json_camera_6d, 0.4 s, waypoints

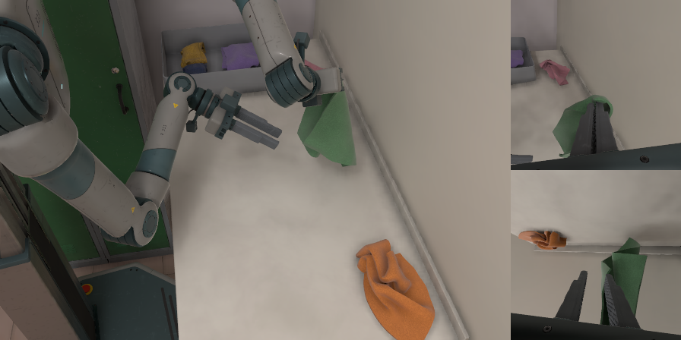R 47 -80 1220, 88 43 18, 21 -72 66, 31. L 171 -196 1128, 43 -15 89, 90 -7 -44, 3. Base. Camera 1029, -1 -68 -73
{"right": {"position": [0.047, -0.080, 1.220], "rotation": [-0.418, 0.545, 0.726, 0.214, -0.718, 0.662], "gripper": 0.031}, "left": {"position": [0.171, -0.196, 1.128], "rotation": [-0.131, -0.987, -0.098, 0.896, -0.075, -0.439], "gripper": 0.003}, "base": [0.000, 0.000, 0.000]}

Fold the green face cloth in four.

{"right": {"position": [0.047, -0.080, 1.220], "rotation": [-0.417, 0.546, 0.727, 0.214, -0.718, 0.662], "gripper": 0.031}, "left": {"position": [0.171, -0.196, 1.127], "rotation": [-0.132, -0.986, -0.100, 0.895, -0.076, -0.439], "gripper": 0.000}, "base": [0.000, 0.000, 0.000]}
